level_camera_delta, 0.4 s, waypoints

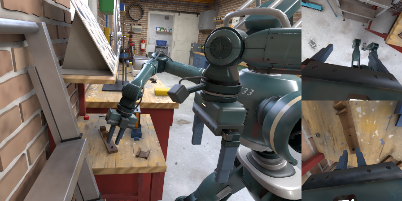R -124 400 667, -31 94 -12, 87 34 36, 25. L 128 217 329, 0 100 0, -13 0 99, 110. Base. Camera 444, 2 32 95, 100 -6 0

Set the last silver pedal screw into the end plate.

R497512497514499465500 L500500500 B500500500
